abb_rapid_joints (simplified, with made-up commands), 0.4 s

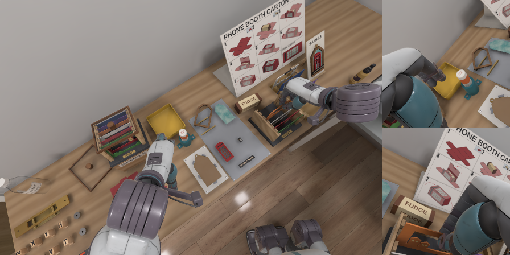R joints 145 37 -100 128 59 -74 86, 656 29 153, 11 5 -99, 97 23 12, 0, tips 21 48 153, 25 65 155, 9 56 79. L joints 20 71 58 135 85 -100 29, 469 475 240, 0 0 -100, -100 0 0, 119, tips 21 14 152, 30 -130 154, 6 -130 154. Torso joints 280. Base. Camera 346 375 790, 39 4 -92, -13 -99 -10
T_ROB_R: MoveAbsJ [144.7,36.5,-99.6,128.0,58.8,-73.6,86.4], v10, fine, tool0;
T_ROB_R: g_MoveTo 0.0;
T_ROB_R: Set_thumb [21.3,48.0,152.9];
T_ROB_R: Set_index [25.0,64.8,155.0];
T_ROB_R: Set_middle [8.7,55.6,79.1];
T_ROB_L: MoveAbsJ [19.9,71.0,58.4,135.0,84.6,-100.5,28.7], v10, fine, tool0;
T_ROB_L: g_MoveTo 119.0;
T_ROB_L: Set_thumb [21.4,13.5,151.9];
T_ROB_L: Set_index [29.9,-129.6,153.6];
T_ROB_L: Set_middle [5.8,-130.1,154.5];
Set_torso [280.4];
Set_base [0.0,0.0,0.0];

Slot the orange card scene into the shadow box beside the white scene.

T_ROB_R: MoveAbsJ [141.0,36.0,-102.4,128.5,53.2,-72.8,88.7], v150, fine, tool0;
T_ROB_R: Set_thumb [22.3,58.4,149.1];
T_ROB_R: Set_index [26.8,53.7,151.2];
T_ROB_R: Set_middle [8.7,54.8,79.7];
T_ROB_L: MoveAbsJ [19.8,70.9,58.4,135.1,84.5,-100.4,28.7], v10, fine, tool0;
Set_torso [281.7];
Set_base [0.0,-0.2,0.0];
